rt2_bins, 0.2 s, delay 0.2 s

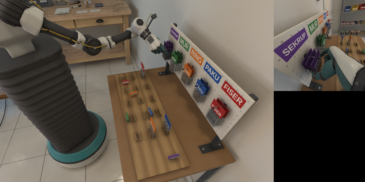R 629 -458 231, 61 -36 -71, -51 -86 0, 43, tips 15 8 124, 15 86 126, 6 45 63, -10 42 56, -22 42 51. Base. Camera -71 -941 716, 48 51 -71, 72 -69 -1

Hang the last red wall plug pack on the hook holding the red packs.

0 118 134 129 128 128 128 94 128 129 128 128 127 128 128 128 131 128 128 131 128 128 130 128 128 128
